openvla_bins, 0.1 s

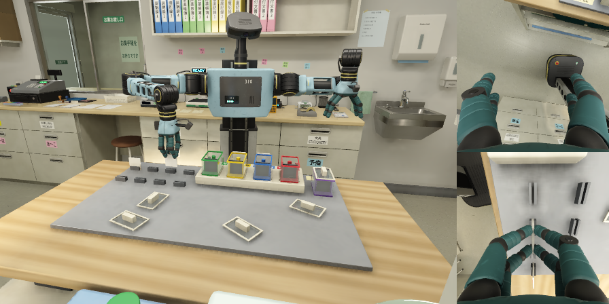R -218 6 989, 0 94 34, -19 33 -93, 0, tips 18 -7 131, 19 8 132, -19 7 131, -19 -7 131. L 476 -158 1087, 0 94 34, -100 -1 0, 112, tips 19 66 131, 19 -66 131, -19 -66 131, -19 66 131. Base. Camera 1281, 0 -94 -34

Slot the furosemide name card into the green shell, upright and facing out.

145 113 123 128 128 128 0 128 128 128 128 128 128 128 128 128 128 128 128 128 128 128 128 128 128 255 128 128 128 128 128 128 128 128 128 128 128 128 128 128 128
